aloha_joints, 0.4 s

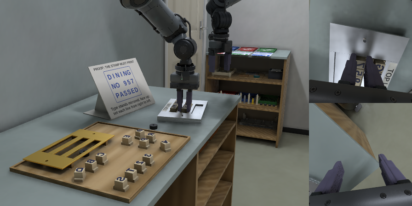R joints 33 70 -72 127 -69 -35 -7, 249 -309 113, 0 0 -100, -59 -81 0, 74. L joints 61 21 -113 104 -63 -34 92, 271 76 36, 0 0 -100, 98 19 0, 20. Torso joints 579. Base. Camera -116 1145 382, 41 -87 -28, -91 -42 -1
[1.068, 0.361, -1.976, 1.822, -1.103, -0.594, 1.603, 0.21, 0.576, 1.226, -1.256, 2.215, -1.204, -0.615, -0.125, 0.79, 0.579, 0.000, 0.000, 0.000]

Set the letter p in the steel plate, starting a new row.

[1.075, 0.364, -1.970, 1.838, -1.119, -0.592, 1.618, 0.37, 0.576, 1.225, -1.256, 2.215, -1.204, -0.615, -0.125, 0.79, 0.579, 0.000, 0.000, 0.000]
